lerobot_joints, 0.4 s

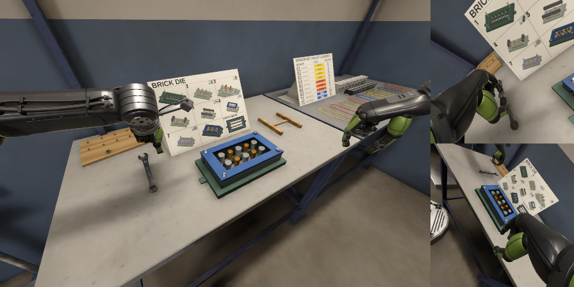R joints 100 77 -67 96 119 -92 -32, 401 -357 201, 0 0 -100, 50 87 0, 19, tips 15 23 124, 15 71 126, 7 43 74, -10 40 66, -21 40 60. L joints 118 42 -104 115 73 -92 98, 485 184 120, 0 1 -100, -88 -47 -1, 5, tips 18 -32 106, 18 -60 108, 7 -45 63, -10 -43 56, -22 -42 51. Torso joints 308. Base. Camera 108 -1 439, 78 0 -62, 0 -100 0
{"right_j1.pos": 100.2, "right_j2.pos": 77.4, "right_j3.pos": -67.0, "right_j4.pos": 96.4, "right_j5.pos": 118.8, "right_j6.pos": -91.9, "right_j7.pos": -32.1, "right_grip.pos": 20, "right_thumb_x.pos": 15.4, "right_thumb_y.pos": 23.1, "right_thumb_z.pos": 124.2, "right_index_x.pos": 15.3, "right_index_y.pos": 70.6, "right_index_z.pos": 125.7, "right_middle_x.pos": 6.7, "right_middle_y.pos": 43.2, "right_middle_z.pos": 73.9, "right_ring_x.pos": -10.2, "right_ring_y.pos": 40.4, "right_ring_z.pos": 65.8, "right_little_x.pos": -21.3, "right_little_y.pos": 39.5, "right_little_z.pos": 59.6, "left_j1.pos": 117.6, "left_j2.pos": 41.7, "left_j3.pos": -104.0, "left_j4.pos": 114.5, "left_j5.pos": 73.5, "left_j6.pos": -91.6, "left_j7.pos": 98.1, "left_grip.pos": 6, "left_thumb_x.pos": 18.2, "left_thumb_y.pos": -32.4, "left_thumb_z.pos": 106.4, "left_index_x.pos": 18.1, "left_index_y.pos": -60.1, "left_index_z.pos": 107.8, "left_middle_x.pos": 6.7, "left_middle_y.pos": -45.3, "left_middle_z.pos": 62.5, "left_ring_x.pos": -10.1, "left_ring_y.pos": -43.1, "left_ring_z.pos": 55.8, "left_little_x.pos": -22.0, "left_little_y.pos": -41.6, "left_little_z.pos": 51.1, "t1.pos": 308.3, "forward.pos": 0.0, "left.pos": 0.0, "turn_left.pos": 0.0}

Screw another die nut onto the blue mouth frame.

{"right_j1.pos": 100.1, "right_j2.pos": 77.6, "right_j3.pos": -67.0, "right_j4.pos": 96.6, "right_j5.pos": 118.8, "right_j6.pos": -91.8, "right_j7.pos": -32.1, "right_grip.pos": 20, "right_thumb_x.pos": 15.2, "right_thumb_y.pos": 22.6, "right_thumb_z.pos": 124.2, "right_index_x.pos": 15.5, "right_index_y.pos": 70.5, "right_index_z.pos": 124.9, "right_middle_x.pos": 6.7, "right_middle_y.pos": 43.2, "right_middle_z.pos": 74.1, "right_ring_x.pos": -10.4, "right_ring_y.pos": 40.4, "right_ring_z.pos": 65.3, "right_little_x.pos": -21.0, "right_little_y.pos": 39.6, "right_little_z.pos": 59.7, "left_j1.pos": 121.0, "left_j2.pos": 15.6, "left_j3.pos": -105.2, "left_j4.pos": 106.0, "left_j5.pos": 89.0, "left_j6.pos": -100.7, "left_j7.pos": 128.9, "left_grip.pos": 0, "left_thumb_x.pos": 18.8, "left_thumb_y.pos": -40.9, "left_thumb_z.pos": 102.0, "left_index_x.pos": 20.1, "left_index_y.pos": -50.6, "left_index_z.pos": 103.0, "left_middle_x.pos": 6.7, "left_middle_y.pos": -44.9, "left_middle_z.pos": 62.7, "left_ring_x.pos": -10.4, "left_ring_y.pos": -42.6, "left_ring_z.pos": 56.1, "left_little_x.pos": -21.3, "left_little_y.pos": -40.8, "left_little_z.pos": 51.8, "t1.pos": 308.6, "forward.pos": 0.0, "left.pos": 0.0, "turn_left.pos": 0.0}
